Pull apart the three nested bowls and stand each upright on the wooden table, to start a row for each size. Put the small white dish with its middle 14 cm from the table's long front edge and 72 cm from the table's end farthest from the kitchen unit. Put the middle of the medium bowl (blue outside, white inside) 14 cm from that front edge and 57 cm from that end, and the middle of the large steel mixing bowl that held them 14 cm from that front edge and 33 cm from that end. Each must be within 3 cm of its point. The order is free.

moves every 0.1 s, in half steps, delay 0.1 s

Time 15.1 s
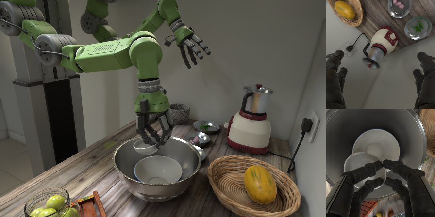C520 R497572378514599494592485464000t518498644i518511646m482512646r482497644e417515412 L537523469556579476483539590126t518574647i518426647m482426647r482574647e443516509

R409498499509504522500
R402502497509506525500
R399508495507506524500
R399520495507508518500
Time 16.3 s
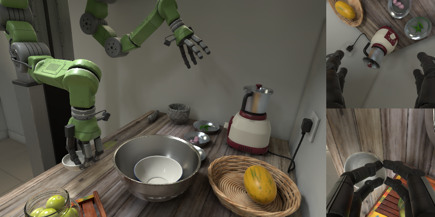C520 R444592377490599505585511449000t518497644i518511646m482512646r482497644e391523421 L537522469556579476483539590126t518574647i518426647m482426647r482574647e443516509

R492548500
R493540502
R496532501
R496522501t501517490r500523486
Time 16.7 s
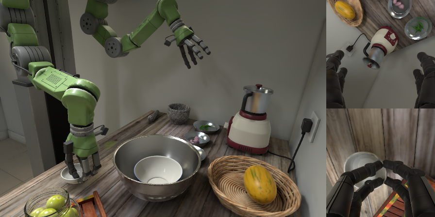C520 R443603376489599505585512448000t518497644i518511646m482512646r482497644e391525421 L537523468556579476483539590126t518574647i518426647m482426647r482574647e443516509

R497512500
R496506501
hold
hold
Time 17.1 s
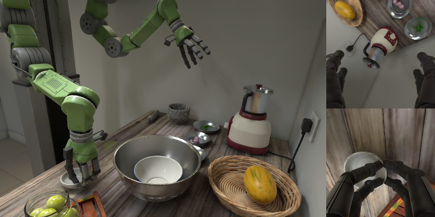C520 R442607376490599505585511448000t518498644i518511646m482512646r482497644e391526421 L537523469556579476483539590126t518574647i518426647m482426647r482574647e443516509

hold
R500500500t501509496i500485494m500484493r500512494
Rt500499500i500499500m500499500r500501500
R499488501i500501500m500501500r500499500
R499474501t500498500i500501500m500502500r500498500
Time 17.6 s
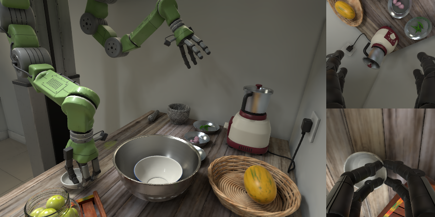C520 R442607376490599505585511448000t518497645i518512646m482512646r482497644e391526421 L537523469556579476483539590126t518574647i518426647m482426647r482574647e443516509

R499458501i500501499m500502499r500498499
R500444500t500498499i500502499m500502499r500498499
R504428501499506496500t501488501i500509500m500508500r500488501
R511418503497512492500t501487501r500487502
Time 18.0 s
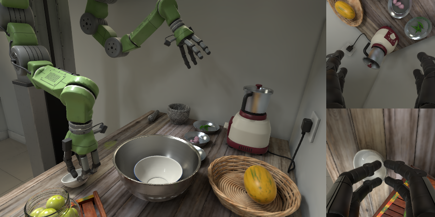C520 R442599376490599504585511448003t517494644i518514646m482515646r482495644e389524422 L537523469556579476483539590126t518574647i518426647m482426647r482574647e443516509

R521430504495518485500t501490502i500505501m500504501r500489502
R530448504493522479500t500495501i500500501m500499500r500494501
R533458504491524478500i500499500m500499500r500497501
R533460504490526476500m500499500
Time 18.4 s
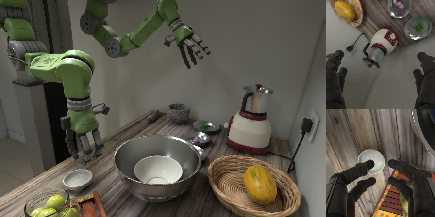C520 R447585377501600501579499438024t518481646i518521647m482521647r482482646e386521425 L537523469556579476483539590126t518574647i518426647m482426647r482574647e443516509

R533462504491526475500
R534464505493524476500
R531466505491522478500
R527468504491522480500
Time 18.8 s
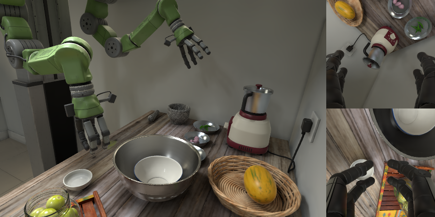C520 R455576377518598492564482425024t518480647i518520646m482520647r482480647e382520428 L537523469556579476483539590126t518574647i518426647m482426647r482574647e443516509

R523472502494520483500
R520476502495516485500
R514482503496510487500
R510486501496508490500
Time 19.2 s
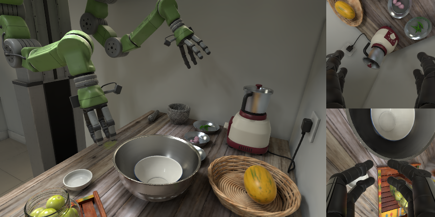C520 R461570377528594483549471418024t518480647i518520646m482520647r482480647e379520430 L537523469556579476483539590126t518574647i518426647m482426647r482574647e443516509

R504492501
hold
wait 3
R499500501
hold
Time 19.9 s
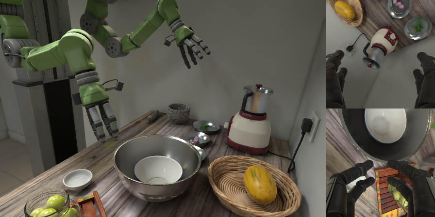C520 R463569377532593481545467417024t518480647i518520646m482520647r482480647e378520430 L537523469556579476483539590126t518574647i518426647m482426647r482574647e443516509

R499500501
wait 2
Rt500496501i500504501m500504501r500495501
Rt500475504i500525504m500525504r500475504
Rt500447498i500552498m500552498r500448498
Rt500433484i500569485m500569485r500431485
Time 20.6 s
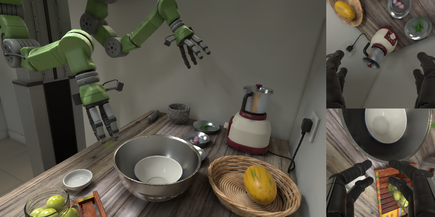C520 R463569378532593481545467417038t518473649i518527648m482527649r482473648e378520430 L537523469556579476483539590126t518574647i518426647m482426647r482574647e443516509

Rt500449480i500559478m500559478r500441478
Rt500470482
hold
hold
